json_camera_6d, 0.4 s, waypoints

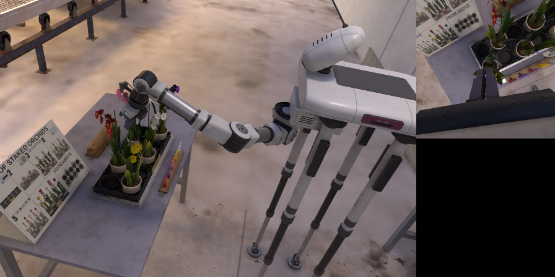R -305 -51 1208, -42 62 66, 44 -50 75, 4. Base. Camera 1107, 13 -78 -61
{"arm": {"position": [-0.305, -0.051, 1.208], "rotation": [-0.794, -0.606, 0.054, 0.436, -0.505, 0.745], "gripper": 0.004}, "base": [0.000, 0.000, 0.000]}

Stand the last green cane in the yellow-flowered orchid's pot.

{"arm": {"position": [-0.310, -0.017, 1.234], "rotation": [-0.794, -0.605, 0.055, 0.437, -0.506, 0.743], "gripper": 0.000}, "base": [0.000, 0.000, 0.000]}
